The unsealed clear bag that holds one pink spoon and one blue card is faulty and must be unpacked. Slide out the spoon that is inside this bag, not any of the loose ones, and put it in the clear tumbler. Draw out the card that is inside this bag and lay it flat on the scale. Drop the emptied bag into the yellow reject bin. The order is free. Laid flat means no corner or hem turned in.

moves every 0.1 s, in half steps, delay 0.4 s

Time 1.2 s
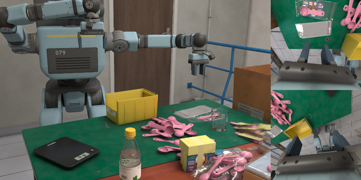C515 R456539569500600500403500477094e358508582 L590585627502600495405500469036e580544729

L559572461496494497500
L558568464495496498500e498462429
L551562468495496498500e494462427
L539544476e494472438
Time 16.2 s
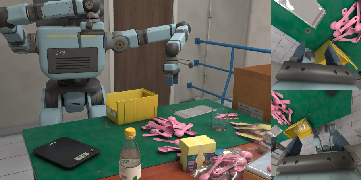C515 R456539569500600500403500477094e358508582 L557595629504600495455497411060e579533728

L595526524501464502500
L597526519502464504500
L594526509502468504500
L591526494501472502500
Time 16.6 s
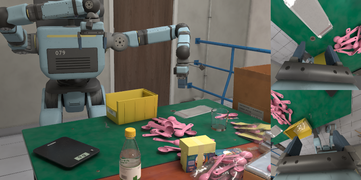C515 R456539569500600500403500477094e358508582 L572599633503600497475498403060e577527731

L585524482500478500500
L574524474502484499500
L564522468502488499500e500682469
L563524461500490500500e490658445
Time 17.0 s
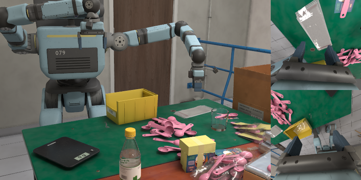C515 R456539569500600500403500477094e358508582 L593604636501600499500499400060e578532731

L567522446500492500500
L570524438500492500500
L568522439501492497500
L557518449501494497500
